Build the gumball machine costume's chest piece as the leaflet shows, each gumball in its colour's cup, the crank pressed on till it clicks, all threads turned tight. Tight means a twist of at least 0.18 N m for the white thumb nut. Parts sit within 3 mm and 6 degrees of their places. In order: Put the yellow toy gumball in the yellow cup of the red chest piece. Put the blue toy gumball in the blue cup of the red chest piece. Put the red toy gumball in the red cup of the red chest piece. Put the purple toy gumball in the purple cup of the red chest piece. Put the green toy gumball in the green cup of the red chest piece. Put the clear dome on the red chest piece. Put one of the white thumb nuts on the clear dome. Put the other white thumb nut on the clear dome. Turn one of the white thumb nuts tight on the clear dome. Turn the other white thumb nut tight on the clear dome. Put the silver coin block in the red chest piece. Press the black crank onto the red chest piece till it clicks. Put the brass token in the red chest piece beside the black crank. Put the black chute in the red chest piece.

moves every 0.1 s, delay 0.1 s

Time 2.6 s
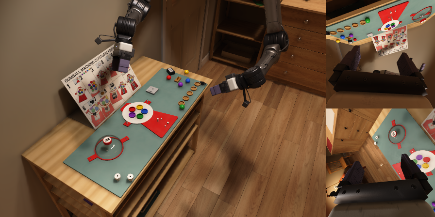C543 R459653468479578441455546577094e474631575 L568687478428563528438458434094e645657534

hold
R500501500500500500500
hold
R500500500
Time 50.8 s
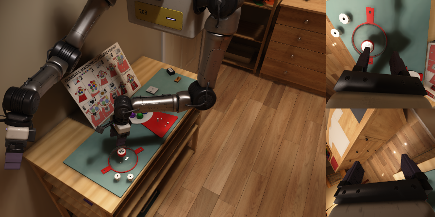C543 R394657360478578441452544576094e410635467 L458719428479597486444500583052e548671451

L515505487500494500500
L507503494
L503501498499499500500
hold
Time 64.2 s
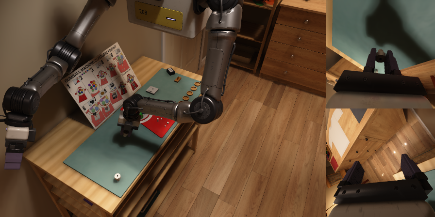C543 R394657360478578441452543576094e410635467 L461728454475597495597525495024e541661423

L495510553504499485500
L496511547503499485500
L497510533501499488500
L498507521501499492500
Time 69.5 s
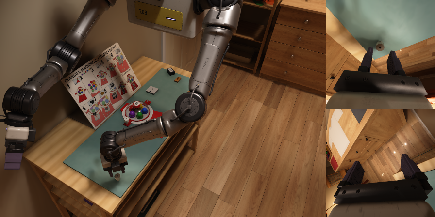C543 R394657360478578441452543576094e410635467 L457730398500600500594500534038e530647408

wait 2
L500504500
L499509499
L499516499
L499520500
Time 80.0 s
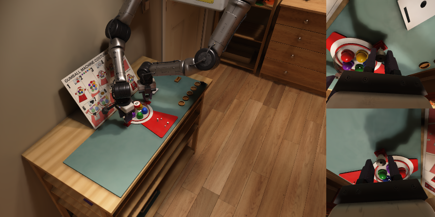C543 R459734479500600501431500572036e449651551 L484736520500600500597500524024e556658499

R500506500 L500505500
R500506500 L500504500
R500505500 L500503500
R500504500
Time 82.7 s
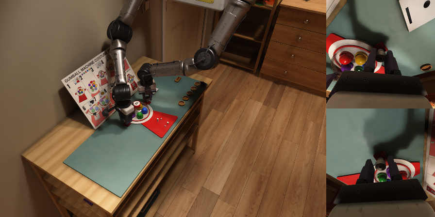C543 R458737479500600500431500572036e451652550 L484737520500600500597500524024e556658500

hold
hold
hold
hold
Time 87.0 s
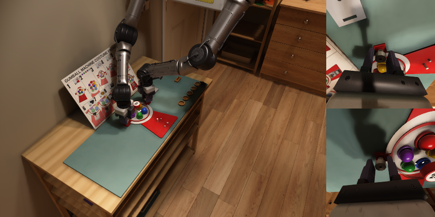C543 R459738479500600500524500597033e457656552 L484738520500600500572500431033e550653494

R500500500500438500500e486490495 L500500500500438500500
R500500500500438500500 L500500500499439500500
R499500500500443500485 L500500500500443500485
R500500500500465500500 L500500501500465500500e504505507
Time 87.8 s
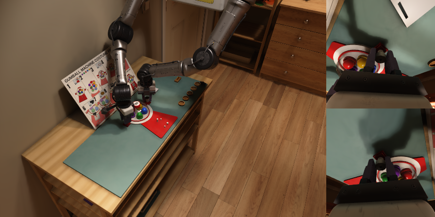C543 R458738479500600500461500592025e453654551 L484738520500600501599500488025e554656497

R501501500500560500500 L500500500500560500500
R501501500500560500492 L500500500500560500492
R501501500500560500500 L500500500500560500500
R501501500500560500500 L500500500500560500500
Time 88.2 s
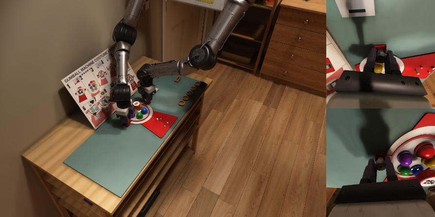C543 R458738478500600500545500589025e458657553 L484738520501600500554500416025e549652493

R500501500500556500510e512507503 L500500500500556500510
R500501501500538500509 L500500501500537500508
R500501501500513500500 L500499501500512500500
R500500500500479500500 L500499501500480500500
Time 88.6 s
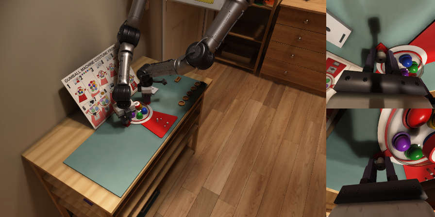C543 R458738479500600500585500553029e462659554 L484738520500600500504500400035e546649490

R500500500500453500500 L500500499500453500500
R500499500500441500500e484491496 L501501499500440500500e510510508
R500500500500438500500 L501500500500438500500
R499500500500438500500 L500500500499439500500
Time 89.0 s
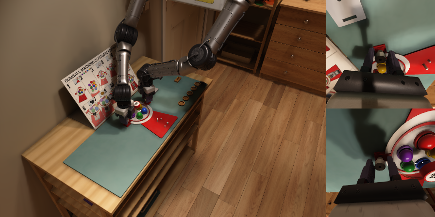C543 R458738479499600500524500597034e457656552 L484738520500600500572500431033e550653493

R500500500500438499500 L500500500500438500500
R500500500500439499500 L500500501500438500500
R500500500500443500485e488490494 L500500500500443500485
R500500500500465500500 L500501500500465500500
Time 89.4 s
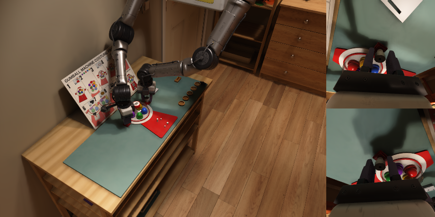C543 R459738479500600500441500581034e452653550 L484738520500600501599500511033e555658499

hold
hold
hold
L500500500500501500500
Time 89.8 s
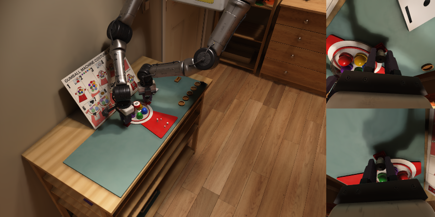C543 R458738479500600500433500574024e451652550 L484738520500600501598500522024e556658500

R500500500500501500493 L500500500500501500493
R500500500500500500504 L500500500500501500504
R500500500500500500500
hold
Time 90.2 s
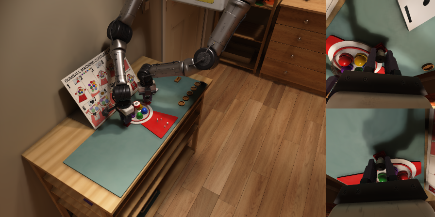C543 R458738479500600500433500574024e451652550 L484738520500600501598500521024e556658500

R500500500500504500500 L500500500500504500500
R500500500500524500500 L500500500500524500500
R500500500500546500500 L500500500500546500500
R501500500500558500500 L499500500500558501500
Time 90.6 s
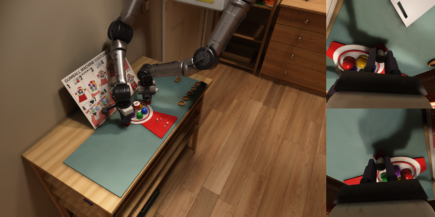C543 R458738479500600500461500592024e453653551 L484738520500600501599500488024e554657497

R501500500500560500500 L499500501500560501500
R500500500500560500500e511507503 L500500501500559501500
R500500500500560500500 L500500500500559501500
R500500500500560500500 L499500500500560501500
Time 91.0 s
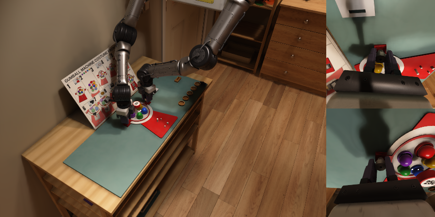C543 R459738479500600500545500589024e458657553 L484738520501600500555500416024e549652493

R500500500500556500510 L499500500500556501510
R500500500500537500509 L500500501501537501509
R500500500500512500500 L500500501501512501500e497496495
R500500500500479500500e491496499 L499499501500480501500
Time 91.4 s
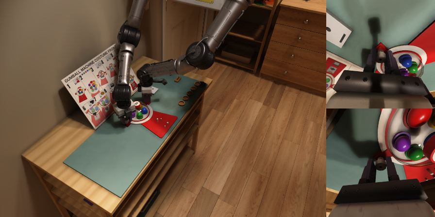C543 R459738478500600500585500553034e463659553 L484738520500600500504500400024e546648490

R500499500500453500500 L499499501500453501500
R499499500500441500500 L500500500500440500500
R501500500500438500500 L501500499500438500500
R500500501500438500500e486491495 L500500500499438500500
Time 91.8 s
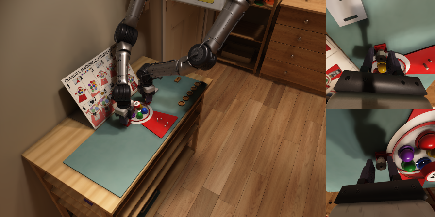C543 R459738479500600500524500597033e457656552 L483738520500600500572500431033e550653493

R500499500500438500500 L500500500499438500500
R500500500500438500500 L500500500500439500500
R500500500501443500485 L501500500500443500485
R500500500501465500500 L500500500500465500500
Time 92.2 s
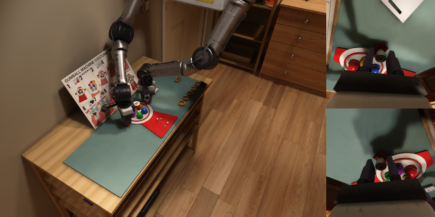C543 R459738479500600500441500581033e452653550 L484738520500600500599500511033e555658499

R500500500500492500500 L499500500500492500500
R500501500500524499500e502502501 L500501499500524500500
R500500499500547499500 L500501500500547500500
R500500499500558500500 L499500500500558500500
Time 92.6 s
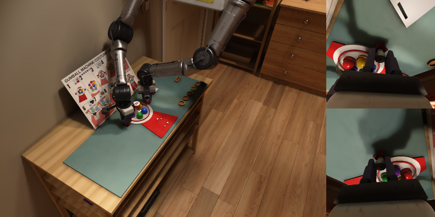C543 R458738479500600500461500592025e453653550 L483738520500600500599500488025e554657498

R501501500500560500492 L500500501500560500500
R500501500500560500500e511508505 L500500500500560500500
R500501501500560500500 L500500501500560500492
R500501500500560500500 L500500501500560500500e488486488
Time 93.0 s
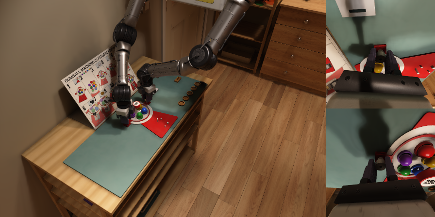C543 R459738478501600500545500589025e458657552 L483738520500600499555499416025e549652493

R500501500500556500510 L500500501500556500510
R500500500500538500508 L500500501500537500508
R500500501500513500500 L500499501500512500500
R500500500500479500500 L500499501500480500500
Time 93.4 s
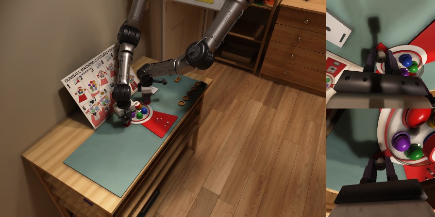C543 R459738478500600500585500553031e462659553 L484738520500600500504500400025e546648490

R500500500500453500500e486492497 L500499500500453500500
R499500500500440500500 L501500499500440500500
R499500500500438500500 L500500499500438500500
R500500500500438500500 L500501500500438500500
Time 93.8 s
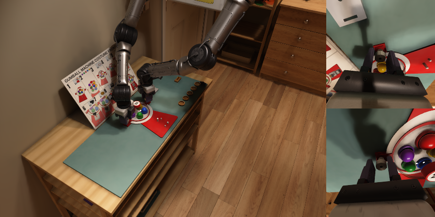C543 R459738478500600500524500597033e457656552 L483738520500600500572500431033e550653493

R501500500500439500500e487490495 L500501500499438500500
R500499500500438500500 L500500500499438500500
R499499500500443500486 L500500500500443500485
R500500500500465499500 L500501500500465500500
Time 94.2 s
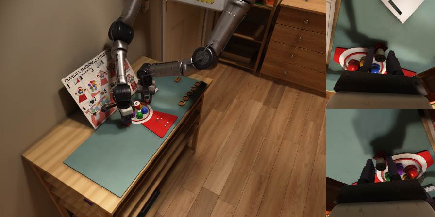C543 R458738478500600500441500581033e452652550 L483738520500600500599500511033e555658499

R501501500500492499500 L500501500500492500500
R500501500500524500500 L499500500500524500500
R500500499500547500500 L500500500500547500500e491489486
R500500499500558500500 L500500500500558500500
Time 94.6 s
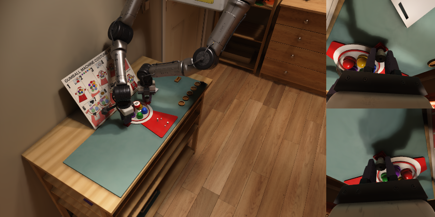C543 R459738479500600500461500592025e453654551 L483738520500600500599500488025e553657497

R500500499500560500492e510507504 L500500500500560500500
R500500500500561500500 L501500501500560500492
R500500500500560500500 L501500501500560500500
R500500499500560500500 L500500501500560500500
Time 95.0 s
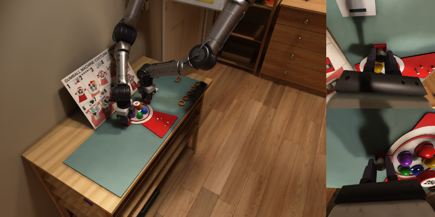C543 R459738479500600500545500589025e458657553 L483738520500600500555500417025e549651492

R500500499500556500510e512506502 L500500501500557500510
R500500499500537500508 L500500501500538500508
R500500499500512500500 L500500501500512500500
R500500499500480500500 L501499501500479500500
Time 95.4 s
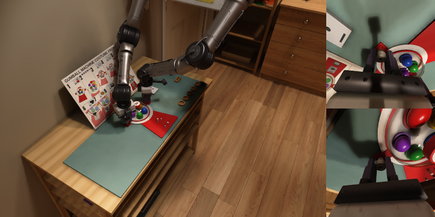C543 R459738478500600500585500553033e462659553 L483738520500600500504500400029e546648490

R500500501500453500500 L500499500500453500500
R499500501500440500500 L500500499500440500500
R500500500500438500500e485490495 L500500499500438500500
R500500500500439500500 L500500499500438500500
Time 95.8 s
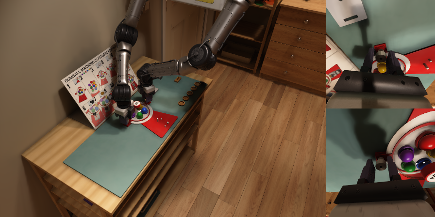C543 R459738479500600500524500597033e457656552 L483738520500600500572500431033e550653494

R500500500500439500500 L500500500499438500500e509510511
R500500500500438500500 L500501500499439500500
R500500500500442500485 L500500500500443500485
R500499500500465500500 L500501500500465500500
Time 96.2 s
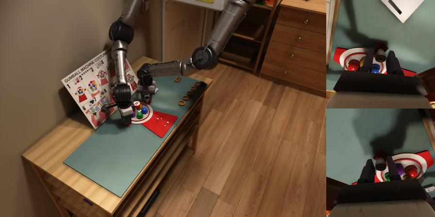C543 R458738478500600500441500580033e452653550 L484738520500600500599500511033e555658499

hold
R500500500 L500500500
hold
hold
R500500499500501500492 L500499500500501500493
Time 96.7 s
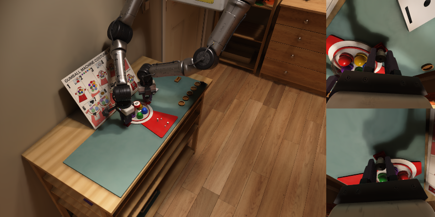C543 R459738479500600500433500574025e452652550 L484738520500600500598500522024e555658500

hold
hold
R500500499500524500500e502501500 L499500500500524500500
R500501499500548500500 L499500500500548500500
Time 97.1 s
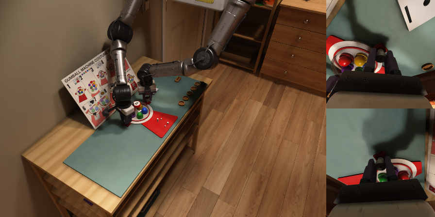C543 R459738479500600500443500582025e452652550 L484738520500600500600500509024e554657499

R500501499500559500500 L500500500500559500500
R500501500500560500500 L501500501501560500500
R500501500500560500500 L501500501501560500500
R500501500500560500500e511507504 L500500501500560500500
